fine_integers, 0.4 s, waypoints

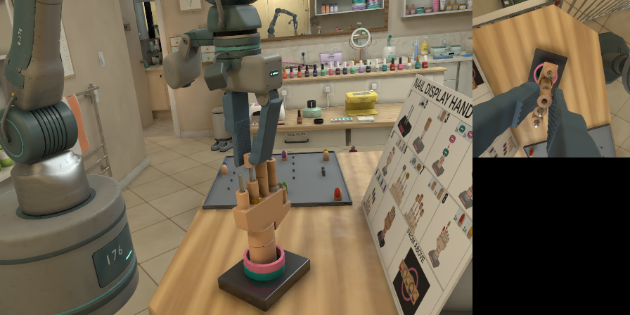R 538 -137 1104, -2 1 -100, -90 44 2, 17. Camera 688 -659 1291, -29 90 -33, 96 27 -10
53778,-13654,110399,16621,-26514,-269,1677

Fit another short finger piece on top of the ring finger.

53731,-13687,110176,16622,-26522,-251,0
